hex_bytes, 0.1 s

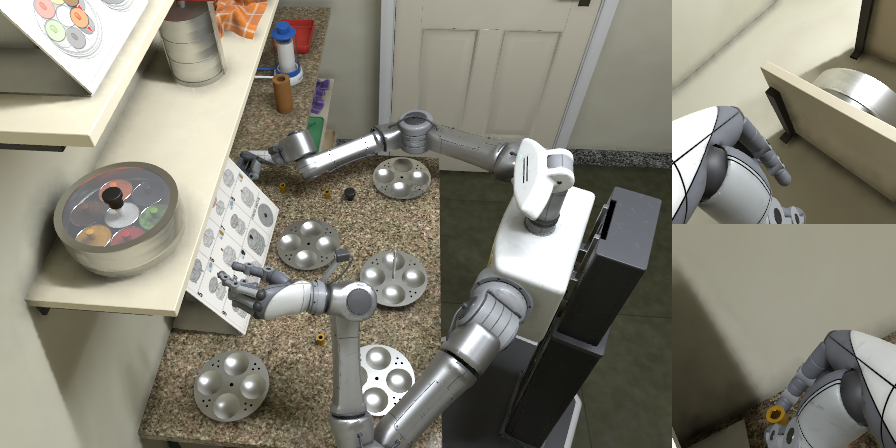R -340 1233 1187, -55 66 -52, -69 0 73, 3, tips 16 36 134, 17 64 135, 7 47 73, -11 44 64. L -223 854 604, -86 -6 50, 44 41 80, 12, tips 15 -30 134, 16 -71 136, 7 -47 80, -11 -44 71. Base. Camera 2141, -3 77 64, 100 4 0

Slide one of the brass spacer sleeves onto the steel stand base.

7E37497418777F0791FFF8008008008008008008018017EB8008047E8800800800800800800E0C800800800800800800800800800800800800800800800
